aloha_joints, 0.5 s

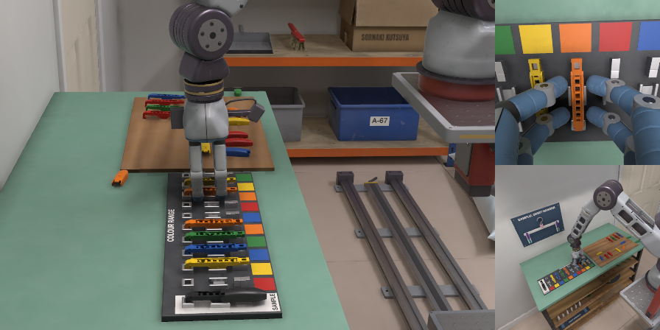R joints -26 46 104 2 33 -66, 758 244 25, -5 0 -100, 0 100 0, 18, tips 18 -17 147, 18 17 146, -18 17 147, -18 -16 147. Torso joints 434. Base. Camera 798 1325 511, -8 -92 -38, -100 8 2
[-0.455, 0.797, 1.816, 0.041, 0.571, -1.147, 0.14, 0.018, -0.017, 0.147, 0.018, 0.017, 0.146, -0.018, 0.017, 0.147, -0.018, -0.016, 0.147, 0.434, 0.000, 0.000, 0.000]

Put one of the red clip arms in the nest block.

[-0.397, 0.720, 1.846, 0.034, 0.619, -1.198, 0.14, 0.018, -0.017, 0.147, 0.018, 0.017, 0.146, -0.018, 0.017, 0.147, -0.018, -0.016, 0.147, 0.434, 0.000, 0.000, 0.000]
